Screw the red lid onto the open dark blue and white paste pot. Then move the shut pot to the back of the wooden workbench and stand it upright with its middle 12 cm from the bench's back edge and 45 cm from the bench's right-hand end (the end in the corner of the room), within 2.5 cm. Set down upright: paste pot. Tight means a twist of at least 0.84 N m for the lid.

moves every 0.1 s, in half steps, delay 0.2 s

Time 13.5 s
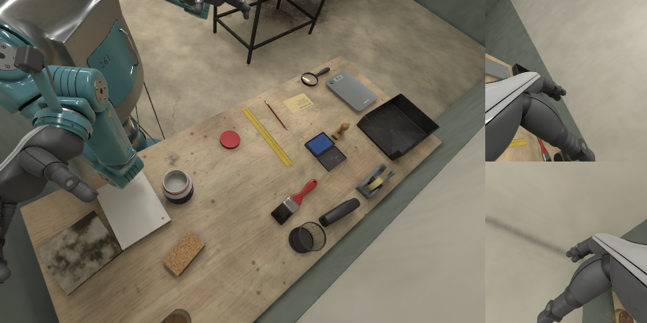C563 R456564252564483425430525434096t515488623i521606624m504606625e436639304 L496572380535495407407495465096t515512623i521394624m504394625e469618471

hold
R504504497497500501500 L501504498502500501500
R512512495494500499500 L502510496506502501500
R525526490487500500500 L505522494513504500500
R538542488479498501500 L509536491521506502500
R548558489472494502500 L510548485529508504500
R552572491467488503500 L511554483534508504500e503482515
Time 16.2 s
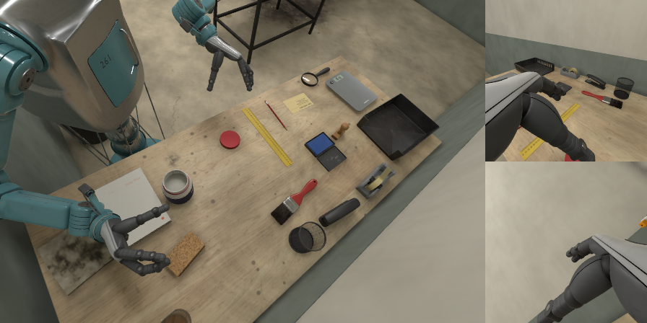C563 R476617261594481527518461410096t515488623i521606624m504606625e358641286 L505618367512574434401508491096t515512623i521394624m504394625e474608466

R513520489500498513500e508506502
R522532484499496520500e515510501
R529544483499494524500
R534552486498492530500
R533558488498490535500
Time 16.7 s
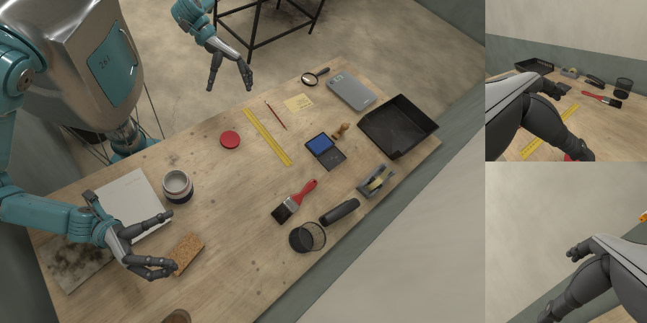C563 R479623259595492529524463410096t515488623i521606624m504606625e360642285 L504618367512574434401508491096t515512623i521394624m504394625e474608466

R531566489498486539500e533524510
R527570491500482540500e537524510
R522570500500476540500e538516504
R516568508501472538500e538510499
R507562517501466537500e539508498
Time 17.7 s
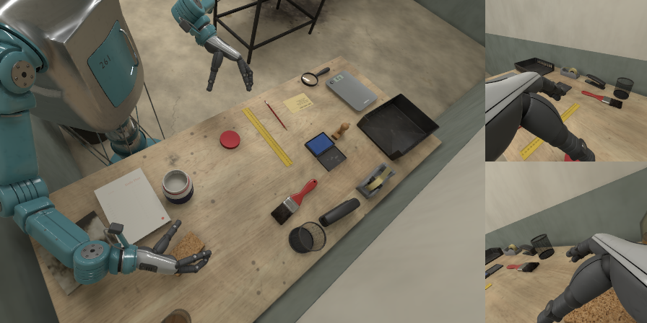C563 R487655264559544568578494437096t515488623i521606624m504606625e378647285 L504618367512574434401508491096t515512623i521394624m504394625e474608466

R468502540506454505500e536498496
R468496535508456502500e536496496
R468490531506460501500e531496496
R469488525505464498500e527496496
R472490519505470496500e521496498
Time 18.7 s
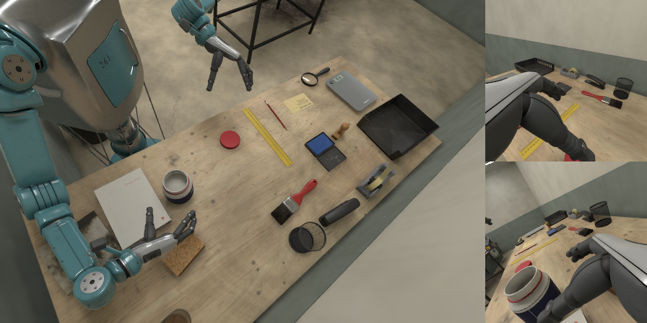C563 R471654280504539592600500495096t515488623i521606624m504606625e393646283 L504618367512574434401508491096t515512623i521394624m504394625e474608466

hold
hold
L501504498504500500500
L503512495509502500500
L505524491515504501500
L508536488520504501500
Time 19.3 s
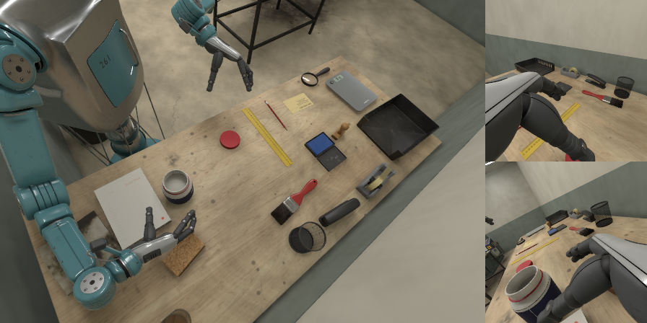C563 R471654280504539592600500496096t515488623i521606624m504606625e393646283 L505619367512576436401508492096t515512623i521394624m504394625e474607465

L511546483526506502500
L512554481532508503500
L511556479534508504500e508484454
L511558479535508502500e506484449
L513558480535508502500e502490447
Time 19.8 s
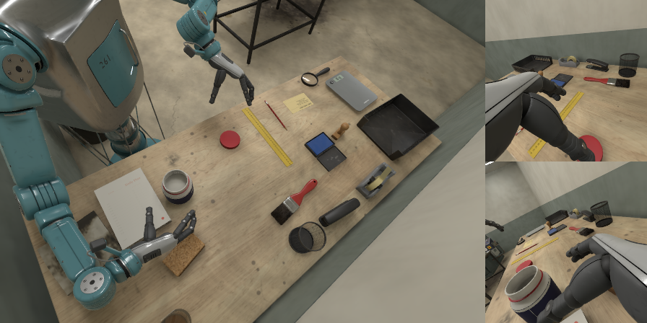C563 R471654280504539592600500496096t515488623i521606624m504606625e393646283 L507631364507588454400507499096t515512623i521394624m504394625e475606459

L513558480532508503500e500494444
L511558479532508503500
L511558479533508501500
L509552482530506502500
L507542486524506501500
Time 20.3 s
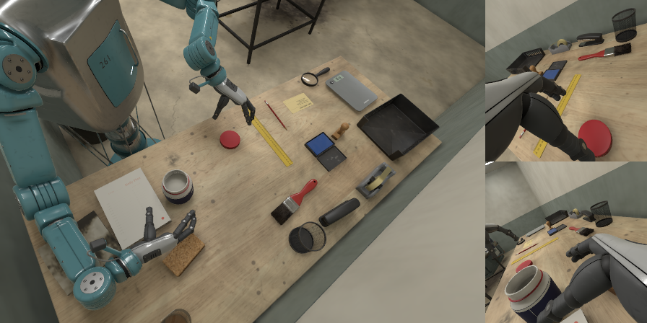C563 R471654280504539592600500496096t515488623i521606624m504606625e393646283 L510648359502599486400503509096t515512623i521394624m504394625e475604441

L505528489515504501500
L504518493509502500500
L502508496504502500500
hold
hold
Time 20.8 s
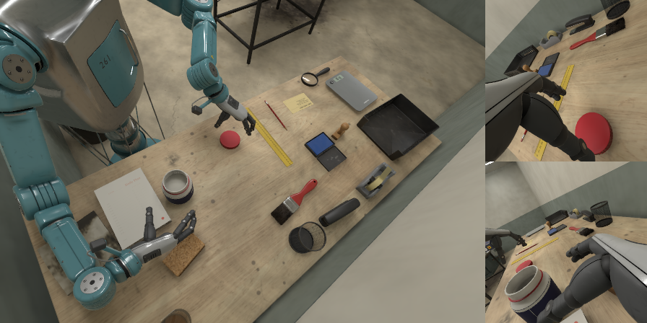C563 R471654280504539592600500496096t515488623i521606624m504606625e393646283 L511655357500600500401500512096t515512623i521394624m504394625e473604433

R500506509 L499508502t500498501i500502501m500503500
R501512521 L496520503t500496501i500505501m500505500
R499522538 L493536505m500505500
R499528549 L493548505t500495501i500502501m500501500
R500528552 L493550505t500498500m500501500e496522500
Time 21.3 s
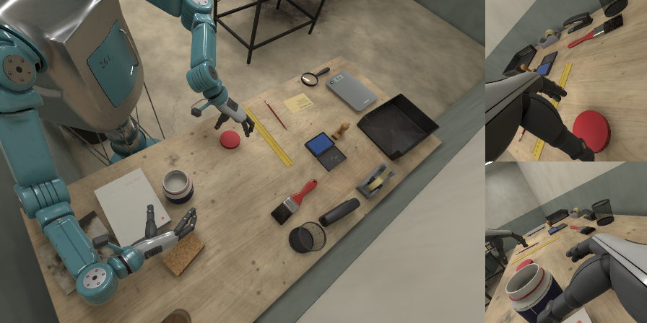C563 R471657284504539592600500496096t515488623i521606624m504606625e392648286 L511660357500600500401500513095t515508624i521399625m504398625e473607433

R500526547 L494546504i500501500m500501500e496516500
R500522543 L496538503
R500518538 L499530502
R502516535 L500524500
R501516532 L498522499
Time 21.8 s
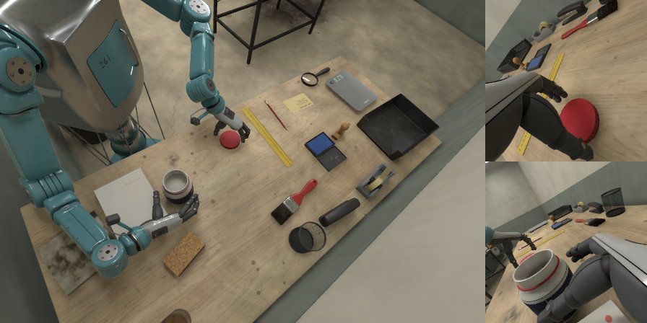C563 R471663295504539592600500496096t515488623i521606624m504606625e388653292 L510670358500600500401500513091t516506624i521400626m504399625e472611433

R501512525 L500516500
R501508516 L502510501
R501504507
hold
R500500500
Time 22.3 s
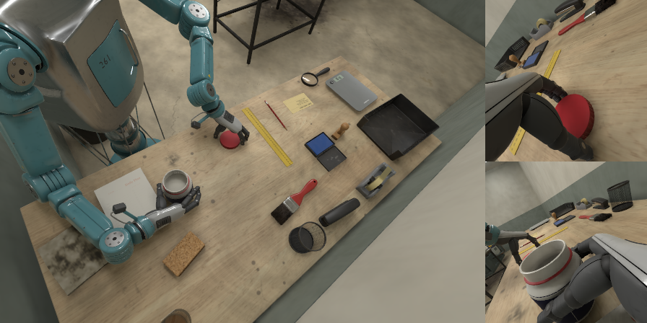C563 R472666302504539592600500496096t515488623i521606624m504606625e387656297 L510674358500600500401500513091t516506624i521400625m504399625e471614433

hold
Rt500503501i500498501m500497500 Lt500496500i500503500m500503500
R499500502t500505501i500495501m500495500 L500500500500498500500t500494500i500505500m500505500
R501500503t501500500m500495500 L498500499t500494500m500505500
R501500503t500498499i500494500m500495500 Lt500494500i500504500m500505500
R501500503i500495500m500495500 Lt499494500i500504500m500505500
Rt500499500i500495500m500495500 Lt499494500i500504500m500505500
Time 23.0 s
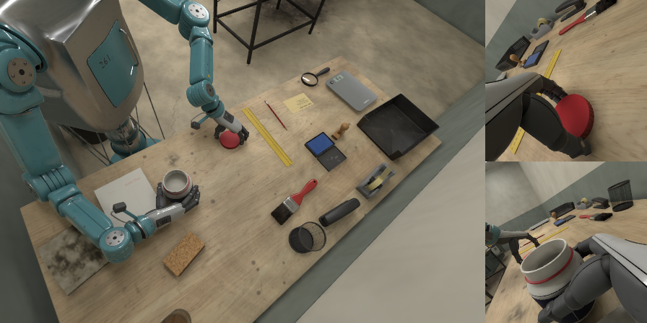C563 R472666302504539592600500496096t515489623i521599625m504601625e386656297 L509674358501600500401501512079t516499624i521406626m504405625e471614432

R501500503i500495500m500495500 Lt500498500i500501500m500505500
Ri500499500m500495500 Lt500498500m500501500
R499498502m500495500 Lt501491500i500505500m500502500
Rt500504501i500497500m500499500 Lt501483500i500510501m500504500
Rt500512503i500491501m500498500 Lt501479500i500513501m500506500
R501496503t501518504i500488501m500495500 L500492500500496500500m500507500
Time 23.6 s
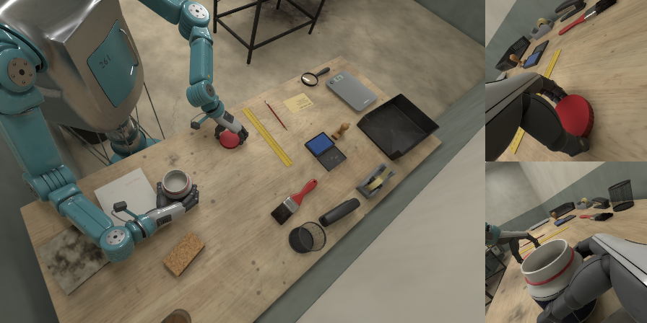C563 R472666303504539592600500496093t515487623i521595625m504594625e386656297 L509674358501600500401501512073t515496624i521408625m504408625e471614432

R502492505t501519504i500487501m500493500 L499480502500494500500t500480499i499514500m500508500
R507486517t502520504i500484500m500490500 L491460500500490500500
R513484531i500483500 L482440500500486500500
R525486556 L470422501500486500500e511462497
R536490575 L461412502500486500500
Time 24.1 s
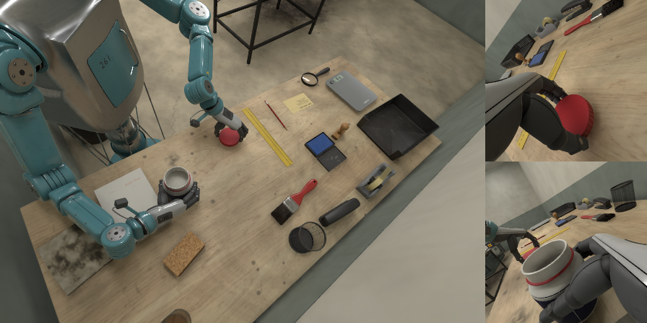C563 R473664307504539592600500496088t514491624i521594625m504594625e386657299 L508666358501600500400501505071t515495625i521409626m504408625e471611432

R541494586 L459412501502484501500
R541496591 L462420500502484501500e506444485
R541498591 L469438500500484500500e506436485
R543498592 L481460502500484500500e502450487
R542498593 L490482502501484503500e498474486
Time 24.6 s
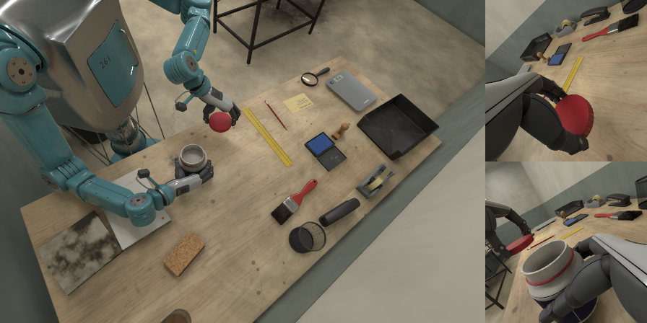C563 R482663327504539592600500496088t514491624i521594625m504594625e390660306 L499647358501600500400501492071t515495625i521409626m504409625e473601430

R543496592e526506529 L498494499502484501500
R538498587t503519503i499483500e522498509 L500500500500486500500
R534498578e521496502 L500500500500486500500
R526500558e520498506 L500500500500484500500
R518500536e513498500 L500502500500484500500e495492484
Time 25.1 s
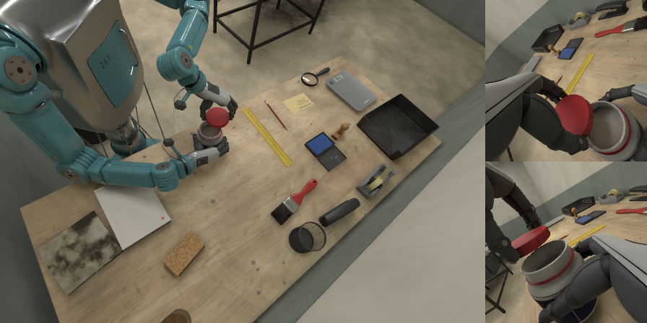C563 R494663353503539592600500496087t515491624i520593625m503593626e398662314 L497643358500600500403500476071t515495625i521409626m504409625e473594426

R508508515e504498497 L498508499500484500500
R501514503 L498514499500486500500e495496488
R500514500 L500514500500488500500
R500510500 L502510501500490500500
hold
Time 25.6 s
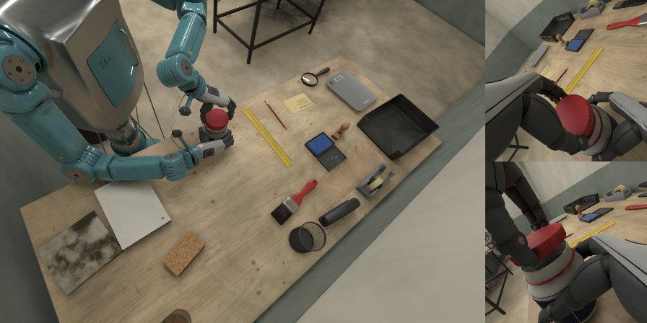C563 R497665358504539592600500496086t515491624i520593625m503593626e400661315 L497645358500600500407500463071t515495625i521409626m504409625e471593422

R499502497500500500500
hold
hold
R500500500 L496504498
L492508498
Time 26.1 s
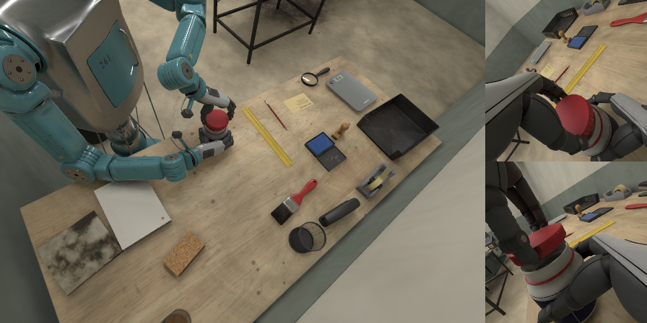C563 R497666358504539592600500496086t516491624i521592625m504592626e400661315 L497646358500600500408500461071t515495625i521409626m504409625e471594421

Rt500519503 L494512499
L498514499
L500516500
L500516500
L500516500
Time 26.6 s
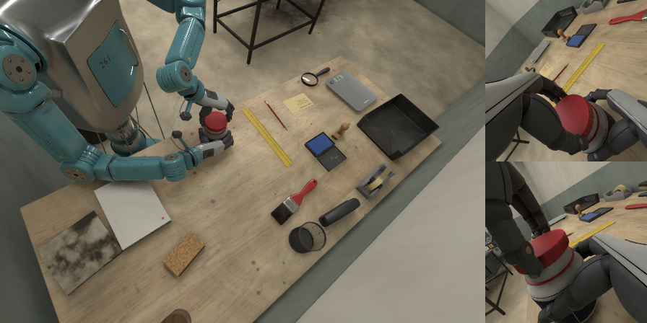C563 R497666358504539592600500496086t515491624i521592625m504592626e400662315 L496649358500600500408500461071t515495625i521409626m504409625e471596421

L500512500500502500500
L500508500500508500500
L502506501500516500500
L502506501500532500500
L502506501500550500500
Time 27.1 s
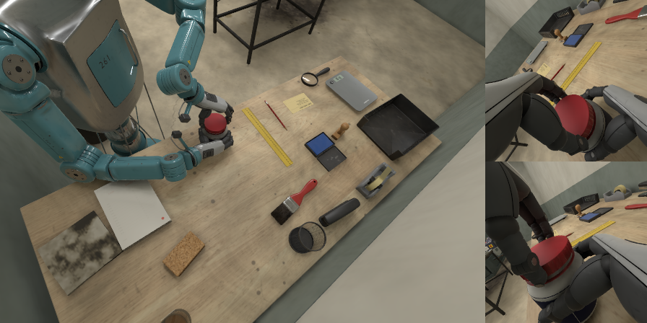C563 R496666358504539592600500496086t515491624i521592625m504592626e399662315 L495651358500600500406500467071t515495624i521409626m503409625e471597422

L501506503500574500500e523508570
L501506503500594500500
L500506504502604501500
L500506504502608501500e514490586
L500506504500606500500
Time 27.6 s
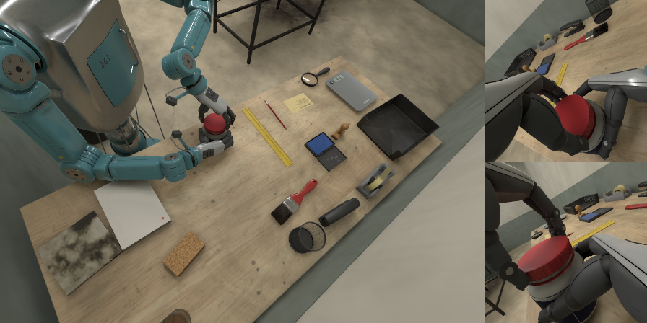C563 R497666358504539592600500496086t515491624i521592625m504592626e399662315 L495651358500600501406500535071t515496624i521410625m503409625e476597440

L502506505499602502500
L503506504499594502500
L503504504500588500500
L503504504500584500500
L505504503500582500500
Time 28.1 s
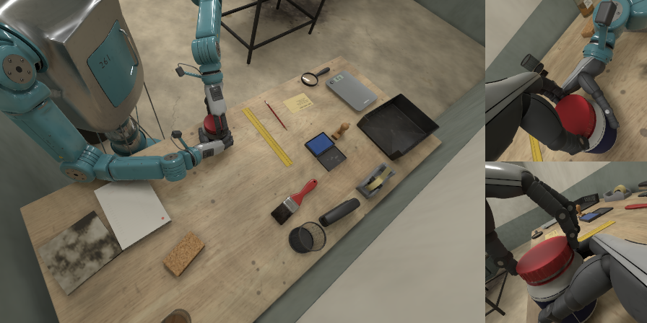C563 R496666358504539592600500496086t515491624i521592625m504592626e399662315 L495651359501600501469500595071t516495624i521409625m503409625e477596453

L505504503502582501500t498479498m502506499
Rt499519504 L504506502502590501500
L504506502502598501500
L504504502500590500500e485498402
L503504499500570500500
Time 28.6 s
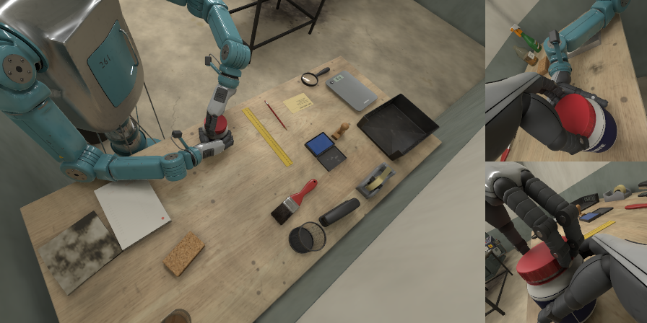C563 R497666358504539592600500495088t515490624i521592625m504592626e400662315 L496651359501600501538499593071t516494624i521408625m504408625e476601446

L501502498500542500500
Rt500518503m501491499 L500502500502518501500
hold
L502502501501502498500
hold
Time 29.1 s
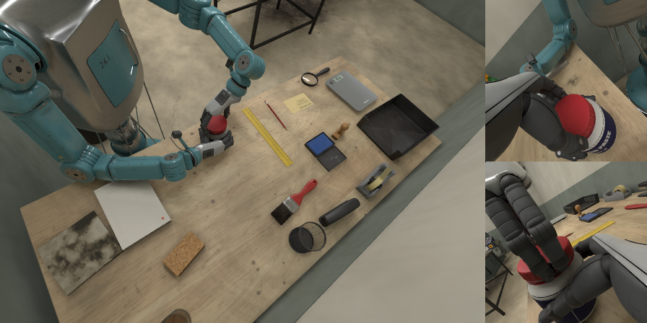C563 R497666358504539592600500496087t514491624i521593625m504593625e399662315 L496652359500600500573500568071t515494624i521408625m505408625e473600428

L502502501
Rt501519504i500483501m501491500 Lt499483499i499513500m501507500
Rt501533504i500475499m501487499 Lt499492500i500506500m500503500
Rt502546502i499468497m501483498 L502500501500498500500t500501500i500499500m500499500
Ri499466497m500482498
Lt500501500i500498500m500498500
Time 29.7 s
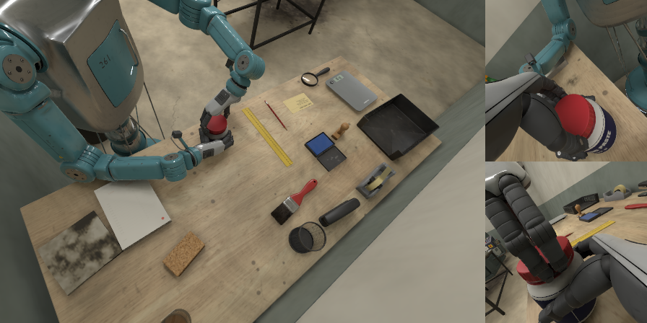C563 R497666358504539592600500496087t515492624i522593625m505593625e400661315 L496652359500600500573500568072t515495624i522408625m504408625e473600428

L499502497500496500500t500502500i500498500m500498500
L496502494500492500500t500503500i500496500m500496500
L497502496500478500500t500511500i499493501m500492501
L498502499500460500500t500511499i499495500m500495500e516500556
L500500500500436500500t500507500i500499500m500499500
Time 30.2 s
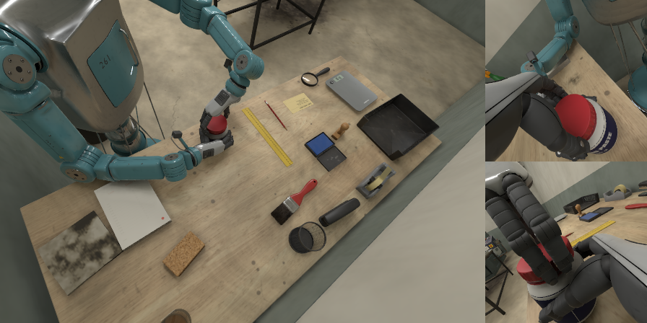C563 R497666358504539592600500496086t515492624i522593625m504593625e400661315 L496652359500600500569500572081t515500624i522403625m504403625e473601429

L500500500500414500500t500500501
L500498500498410499500i500501500
L498498499497416501500t500497500e507462556
L496498498497422501500
L496500498499424502500e502478514
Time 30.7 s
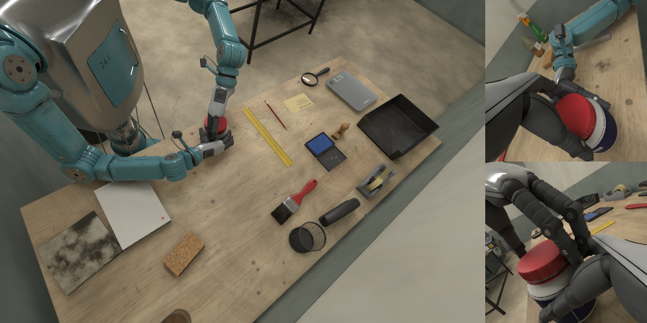C563 R497666358504539592600500496086t515492624i522593625m504593625e400662315 L496652359501600501502499600091t515506625i521401625m504401625e477596450

L498500499499422502500e499506506
Rt503543501 L500500500499418502500
L503500499498408499500
L503500499498398499500
L501500498498394499500
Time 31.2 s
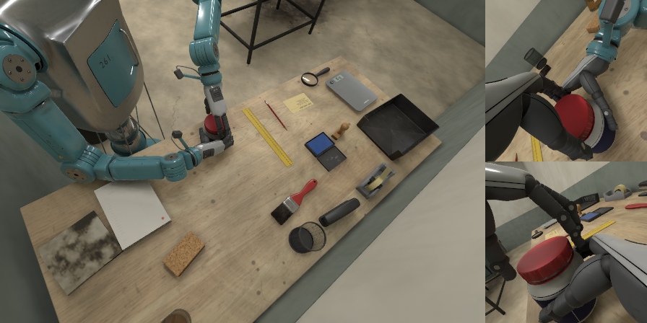C563 R497666358504539592600500496085t515493624i522593625m504593625e400661315 L495652359500600501434499575090t515506624i521401625m504401625e477594450

L501500498500392500500e487508415
L501500498501392498500
L500500500501398498500
L500500500502418501500
L499500502502442501500e478504446
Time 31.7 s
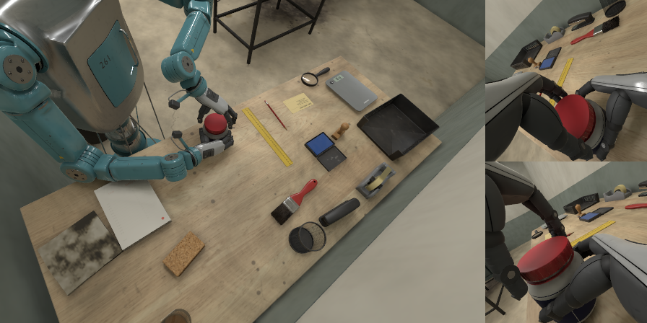C563 R497666358504539592600500496085t515493624i522593625m504593625e400662315 L496652359501600500401501488090t515506624i521401625m504401625e473598429

L497502501500468500500
hold
hold
hold
Rt504542501i498465496 L501500498502502501500t500495500i500503500m500504500
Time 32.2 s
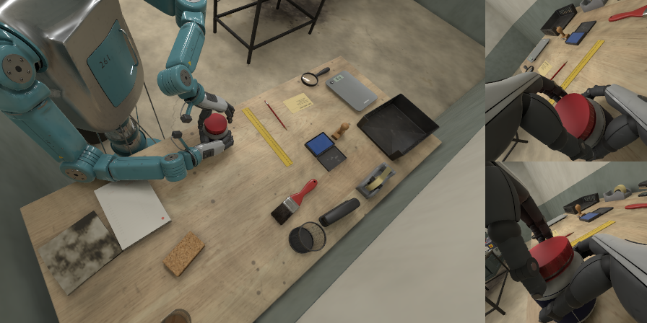C563 R497666358504539592600500496085t515493624i522593625m504593625e400661315 L495652359500600500408500461090t515506624i521401625m504401625e470599422

Lt500494500i500505500m500505500
L500500500500502500500t500494500m500505500
Lt500494500i500504500m500505500
Lt500494500i500505500m500505500
Lt500494500i500501500m500505500
Lt500492500i500504500m500502500
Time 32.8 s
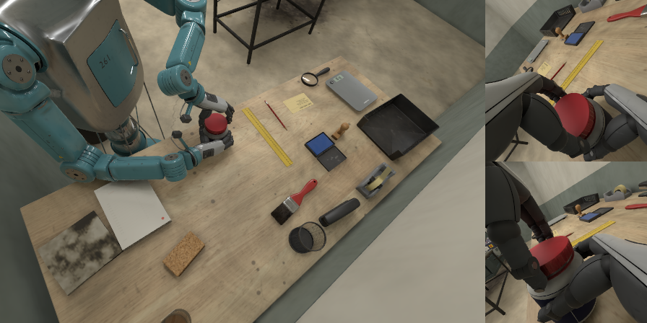C563 R497666358504539592600500496085t516492624i520593625m504592625e400661315 L496652359500600500407500462075t515498624i521407625m504407625e470599422

L500500500500504500500t501475499i500515501m500508500
Rt501542501 L500500500500520500500t503460494i499526499m500513499
L500500500500538500500t503455491i499530498m500516498
L502500501500562500500t503455490i499531497m500517498
L502500501500580500500m501517498e523504573
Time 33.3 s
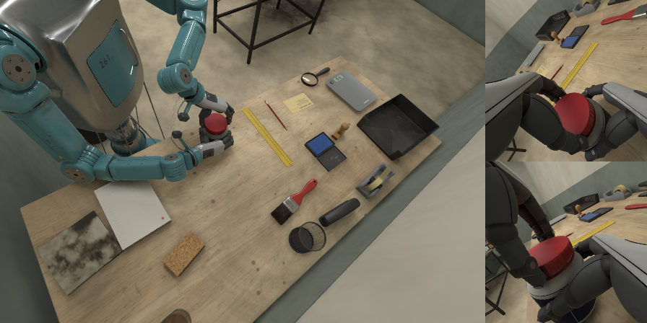C563 R497666358504539592600500496085t517493624i520593625m504592625e400661315 L495652359500600500404500471070t516494624i521408625m504409625e471598423

Rt500542501 L502500501500588500500t502456490
L500500500500590500500
L501500498500592500500
L501500498500592500500
L500498500500592500500
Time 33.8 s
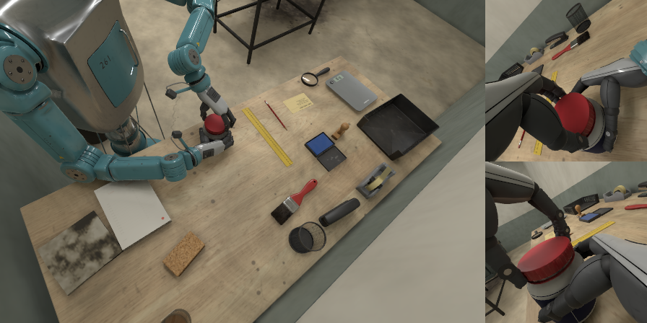C563 R497666358504539592600500496085t515493624i520593625m504593625e400662315 L496652359500600501415499552070t516494625i521408625m504410625e477598445

L498498499500588500500e501490537
L499498497498578499500
Rt500542501 L499498497498566499500
L499502497497554501500
L497508496499546502500t498456490
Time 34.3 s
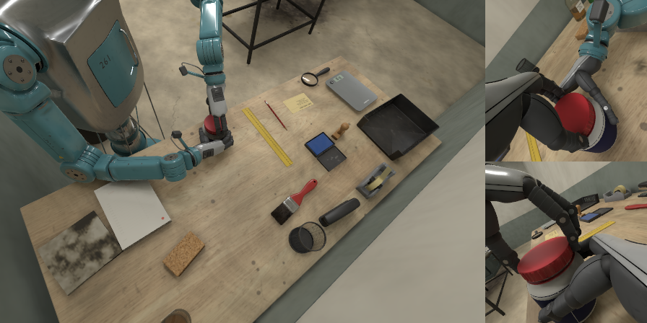C563 R497666358504539592600500495085t515492624i520592625m504592625e399662315 L496652359500600501467499594069t517494625i520408625m503410625e477597453

L495512497500544500500t494455489i501531497
L493514496501546498500
L494514495503546499500t490455489m503514498
Ri500467497m502483499 L493514496502542501500t487455489
L493514496502530501500
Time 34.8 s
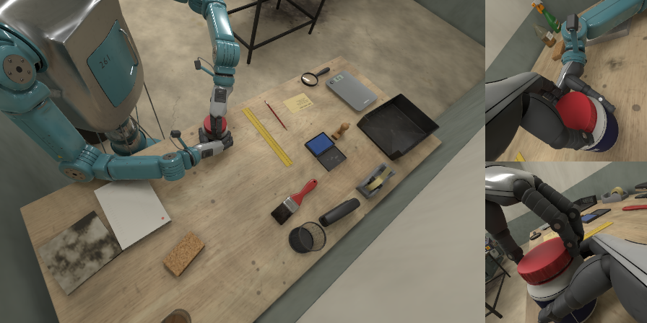C563 R496666358507539592600499493085t515492624i520591625m503592625e398662316 L496653359501600500504500600068t525494625i518409625m502412625e477601451

L492514498502518501500t483455488i504531497m504513498
Rt498542502
Lt481454488m505513498
Lt488462493i502523499m502509499
L494508499502506501500t494488500i501508501m501503500
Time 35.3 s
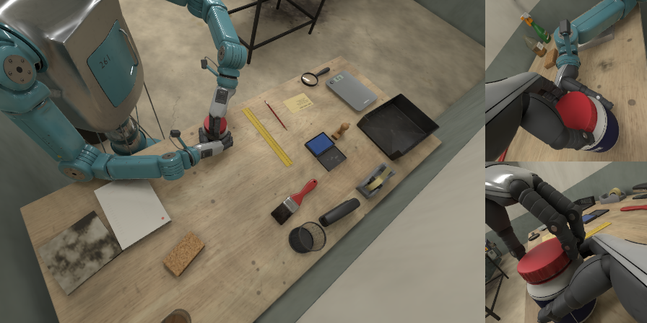C563 R497666358508540591600499492085t516492624i521591625m504592625e398662316 L497653358500600499516500599068t526494624i518409625m502413625e476602448

L498504499502500501500t500501500i500499500m500499500
L500502500502498501500i500499500
L500500500503498499500t499501500i500498500m500498500
L500490500501498498500t499500500i500497500m500497500e502486501
L500478500t497504500i500494500m500494500e504480502
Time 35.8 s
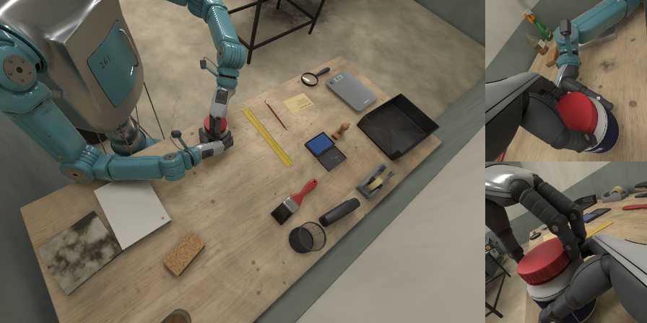C563 R497666358506539592600500494085t514492624i521591625m504592625e399662315 L497653358500600500512500599073t527498624i518408625m501412625e476602448

L501460503t492510500i502490500m501490500
L501446507498500499500t489514498i503490499m502486500
R500492496500502500500 L505446521494494495500t492512498m502488500
R500480491500504500500 L509456536492488489500t496505499
R503460481501508498500 L513466554486482484500
